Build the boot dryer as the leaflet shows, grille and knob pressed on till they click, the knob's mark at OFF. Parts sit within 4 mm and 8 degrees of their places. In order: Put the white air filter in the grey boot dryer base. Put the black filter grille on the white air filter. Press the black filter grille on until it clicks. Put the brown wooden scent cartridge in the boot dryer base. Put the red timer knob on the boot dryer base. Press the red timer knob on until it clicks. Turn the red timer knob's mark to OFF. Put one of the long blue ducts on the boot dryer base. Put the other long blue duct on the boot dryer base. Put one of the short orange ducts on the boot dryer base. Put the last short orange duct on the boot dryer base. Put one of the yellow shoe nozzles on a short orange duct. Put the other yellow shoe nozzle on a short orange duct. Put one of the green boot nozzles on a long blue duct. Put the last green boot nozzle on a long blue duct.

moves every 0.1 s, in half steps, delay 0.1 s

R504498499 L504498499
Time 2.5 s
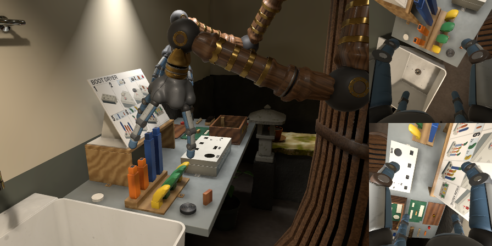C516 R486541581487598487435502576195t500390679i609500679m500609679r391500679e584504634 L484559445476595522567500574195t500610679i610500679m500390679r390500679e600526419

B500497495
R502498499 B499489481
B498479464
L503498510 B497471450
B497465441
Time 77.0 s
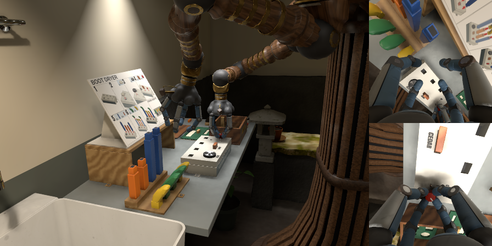C516 R542609589500600500441500581021t500479678i521499678m500520678r480500678e584540685 L492579531476597509405475517070t500545679i545500679m500455679r456500679e510466431

R500492493500474500500
R499500491500470500500
R501500490500466500500e481478496
R501500490500464500500e479476497
R501500490500466500500e481480496
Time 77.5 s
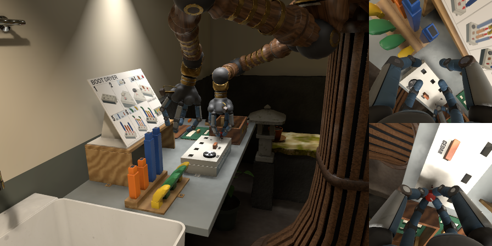C516 R542607587500600500422500562021t500479678i521499678m500520678r480500678e579535684 L492579531476597509405475517070t500545679i545500679m500455679r456500679e510466431

R502500492500466500500
R500498493500466500500
R499500491500466500500
R501500490500464500500
R501500490500464500500
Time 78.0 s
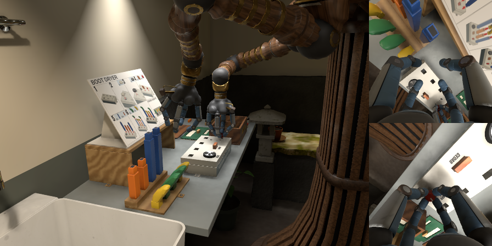C516 R541607585500600501405500533021t500479678i521499678m500520678r480500678e574530683 L492579531476597509405475517070t500545679i545500679m500455679r456500679e510466431

R501500490500468500500t500512494i481502490m499483491e482480495
R500498493500474500500
R502498496500482500500
R503500498498490501500
R502500499
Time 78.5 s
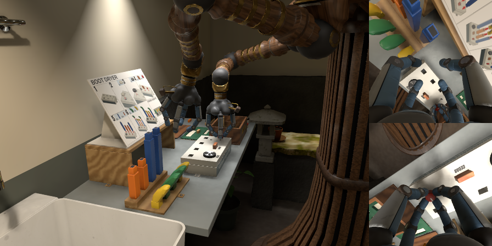C516 R541608583500600501400500508021t500479678i521500678m500520678r479500678e570526682 L492579531476597509405475517070t500545679i545500679m500455679r456500679e510466431

R502498499500500500500
hold
hold
hold
R503502501500502500500
R503506501
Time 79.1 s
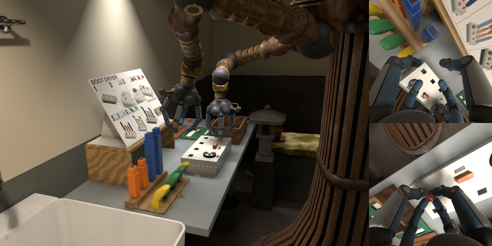C516 R541608583500600500400500507021t500479678i521500678m500520678r479500678e570526681 L492579531476597509405475517070t500545679i545500679m500455679r456500679e510466431

R500510500500504500500
R500510500
R502510499
R502508499
hold
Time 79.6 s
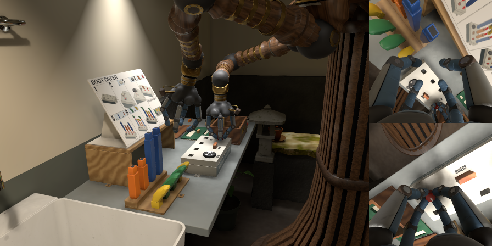C516 R541610583500600500400500510021t500479678i521500678m500520678r479500678e571528681 L492579531476597509405475517070t500545679i545500679m500455679r456500679e510466431

hold
hold
R503502501t500518489i472501482m499473483r528499483
R503508501t500521486i468501478m499469479r532499479
R503512501i467500478m500468479
R501516502t500521487i468500479
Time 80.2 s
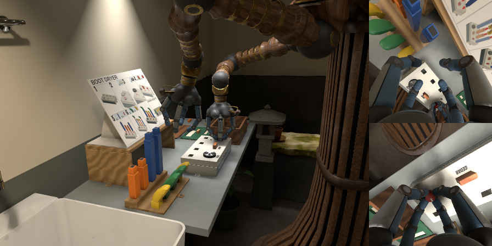C516 R541611583500600500400500510020t500480677i520500678m500520678r480500678e571529681 L492579531476597509405475517070t500545679i545500679m500455679r456500679e510466431

R501520502
R503522501i468500479m500468479r533500479
R503524501
hold
hold
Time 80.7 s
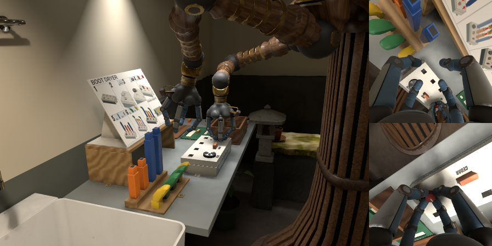C516 R541612583500600500400500510020t500480677i520500678m500520678r480500678e571529681 L492579531476597509405475517070t500545679i545500679m500455679r456500679e510466431

R501496502t500515492i477500486m500477486r524500486
R501494502t500504498i493500497m500493497r507500497
Rt500499500i500500499m500501500r499500500
Ri501500500r499500500
Rt500499499i501501499m500502499r498500499
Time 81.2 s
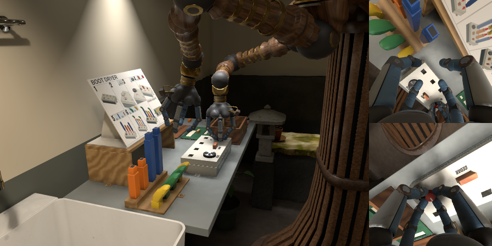C516 R541611583500600500400500510024t500477678i522499678m500521678r478499679e571529681 L492579531476597509405475517070t500545679i545500679m500455679r456500679e510466431

Rt500499499i501500499m500502499r498500499
Rt500494500i507500500m500508500r493500500
Rt500491501i509500500m500508501r493501501
Rt500494501i507500501r494501501
hold
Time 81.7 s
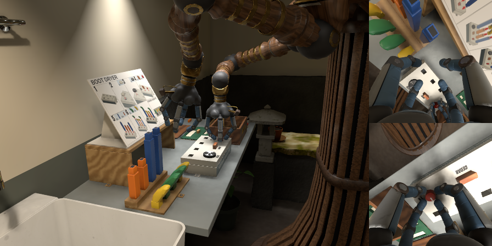C516 R541611583500600500400500510038t500470678i529500678m500528678r472500679e571529681 L492579531476597509405475517070t500545679i545500679m500455679r456500679e510466431

Rr498500500
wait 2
R502496499 L503496501
R502486499e500486500 L503486501e497492502
R503474501e500472500 L502474499e497478502
R503464501e500462500 L502462499e497466502
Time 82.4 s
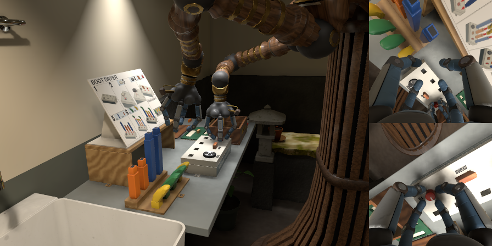C516 R541610583500600500400500510041t500469678i531500679m500530679r469500679e571528681 L492578531476597509405475517070t500545679i545500679m500455679r456500679e510465431

R503454501e500458500 L504452500e499458503
R502444499e498452501 L503444501e501452502
R502450499e498456501 L503450501e500458500
R502458499e500460500 L502458499e498464501
R502460499e500462500 L502462499e497464502
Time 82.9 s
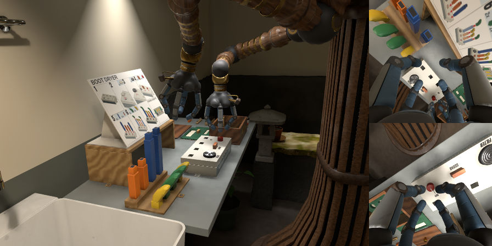C516 R541597583500600500400500510041t500469678i531500679m500530679r469500679e571516681 L492565531476597509405475517070t500545679i545500679m500455679r456500679e510453431

R503460501e500460500 L502460499e497464502
R503458501e500458500 L503456501e498462501
R502458499e500458500 L503458501e498462504
R502458499e500460500 L503458501e498462504
R503458501e500460500 L503460501e497464502
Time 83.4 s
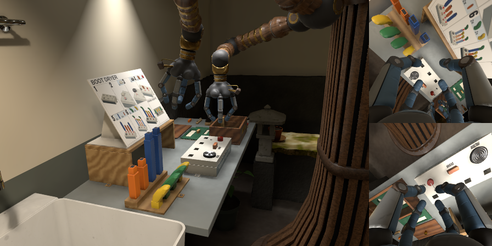C516 R541586583500600500400500510041t500469678i531500679m500530679r469500679e571504681 L492554531476597509405475517070t500545679i545500679m500455679r456500679e510441431

R503460501e500460500 L503460501e497464502
R502460499e500460500 L503460501e497464502
R502466499e502462499 L503464501e497466502
R503476501e502470499 L503476498e495476503
L502488499
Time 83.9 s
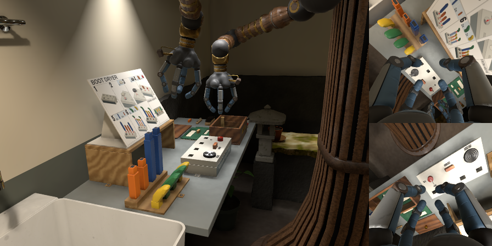C516 R541575583500600500400500510041t500469678i531500679m500530679r469500679e571493681 L492543531476597509405475517070t500545679i545500679m500455679r456500679e510430431

L503496501
hold
hold
hold
hold
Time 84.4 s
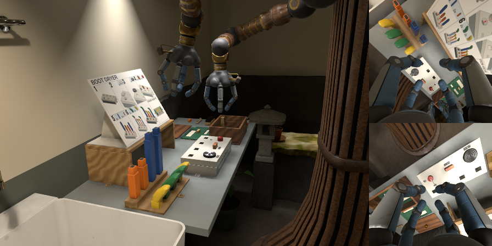C516 R541574583500600500400500510041t500469678i531500679m500530679r469500679e571492681 L492542531476597509405475517070t500545679i545500679m500455679r456500679e510429431

B494503500
B483509500
R505496497500500500500 B470515500
B460520500
B452524500
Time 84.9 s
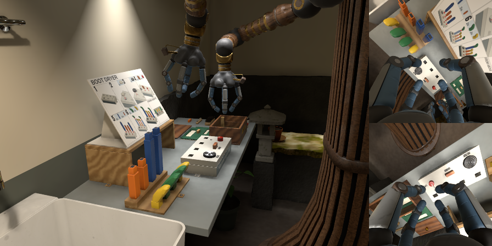C516 R548574577501600500400501510041t500469678i531500679m500530679r469500679e577492676 L499542525476597508405475518070t500545679i544500679m500455679r456500679e516428426

B448526500
B448526501
L495502503 B452525501
R495502503 B459521500
B468516500
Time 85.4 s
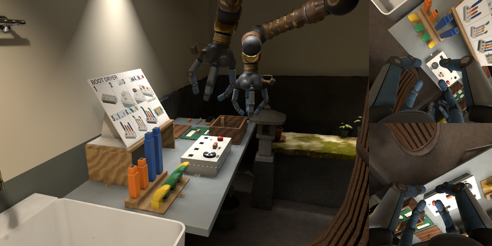C516 R572573554500600500400500510041t500469678i531500679m500530679r469500679e600492655 L523542503476597509405475517070t500545679i545500679m500455679r456500679e539429405

B480510500
B492504500
hold
hold
hold
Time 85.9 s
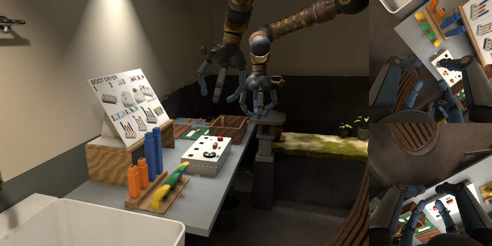C516 R577574550500600500400500510041t500469678i531500679m500530679r469500679e608491648 L528542498476597509405475517070t500545679i545500679m500455679r456500679e547429398

hold
hold
hold
hold
hold
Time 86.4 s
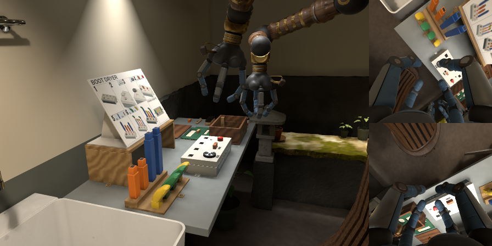C516 R578573549500600500400500510041t500469678i531500679m500530679r469500679e608492648 L529542497476597509405475517070t500545679i545500679m500455679r456500679e547429398

hold
R494498528503500508500t500497500i503500500m500504500r497500500 L492508505500506507500
R486494556506500517500t500491500i509500500m500509500r491500500 L481518507501514516500
R481492581509500525500t500486500i514500500m500514500r486500500 L473526510500520522500
R476492596510500530500e570460557 L467532512500524526500
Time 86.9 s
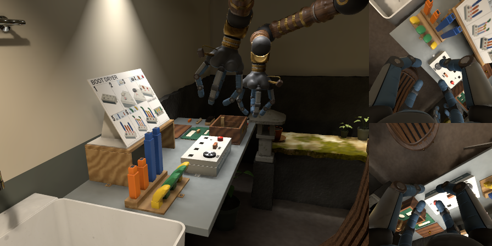C516 R575573558492600503401491509051t500464678i535500679m500535678r465500679e612489652 L525545499469595511408468524070t500545679i545500679m500455679r456500679e546430398

R473492603510500530500 L461534513500524529500
R471492602510500530500 L461536513498524530500
R470494600510500527500e580470543 L461536513498524530500
R471494602511500524500e574468533 L460536512496524531500
R470492600510500520500e573468532 L459536510495522532500
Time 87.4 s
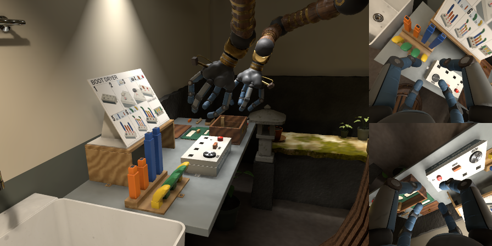C516 R565571587466593512407465507070t500455678i545500679m500544679r455500679e634480666 L513554503449584518428447544070t500545679i545500679m500455679r456500679e543440401

R470492600511502517500e564470525 L458536513495522532500
R471494602510502515500e557472518 L460536512493520530500
R470492600510502512500e550474515 L460536512492518531500
R470490600510502508500e538470511 L460538512490518533500
R469492599509502506500e530468509 L457538511490518533500
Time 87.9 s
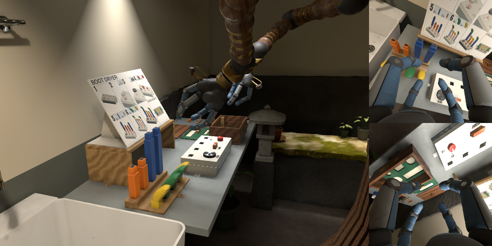C516 R556569616454586521412452504070t500455678i545500679m500544679r455500679e652471673 L501564507431568525456433560070t500545679i545500679m500455679r456500679e539454405

R467492600508502502500e518466505 L458538513490518533500e493566519
R467490600509502499500e507466503 L460536512488516534500e504590502
R469490599509502499500e498466501 L459536510488514534500e515608490
R470490593508502497500e493470500 L461536506487512532500e514596500
R475490576506502498500e489476498 L469528503491510527500e514574503
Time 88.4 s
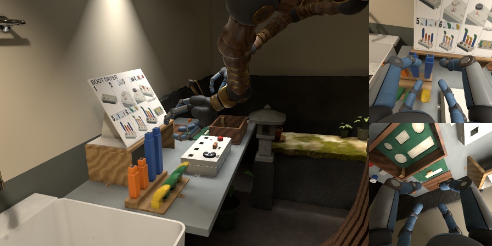C516 R547568645454584528413452502070t500455678i545500679m500544679r455500679e658461674 L488574512418548530487432573070t500545679i545500679m500455679r456500679e539474408

R483494551504502500500 L479520504494508520500e516560495
R493496526 L488510500e512542497
L499502498499500503500
hold
hold
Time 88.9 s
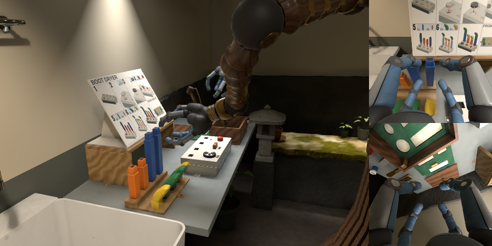C516 R543567655455584531412452502070t500455678i545500679m500544679r455500679e657457674 L484578513414539531498435576070t500545679i545500679m500455679r456500679e542487407

hold
L501500497
hold
hold
R502496496
R503496493
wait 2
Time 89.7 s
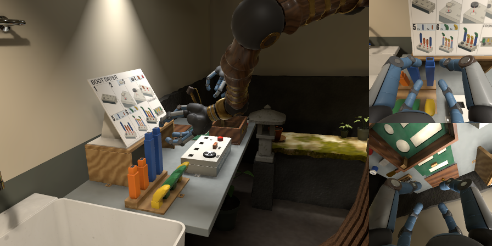C516 R543567655455584531412452502070t500455678i545500679m500545679r455500679e657457674 L484578513414539531498435576070t500545679i545500679m500455679r456500679e542487407

hold
L487506501
L473514506
L465516508
L465516508500502500500
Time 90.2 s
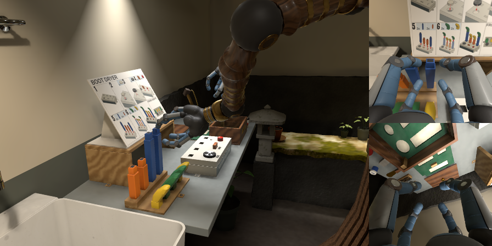C516 R543567654455584531412452502070t500455678i545500679m500544679r455500679e657457674 L480580514414539531498435576070t500545679i545500679m500455679r456500679e541488409

L471512507
L479508504
L483506504
L486506504
L491504501
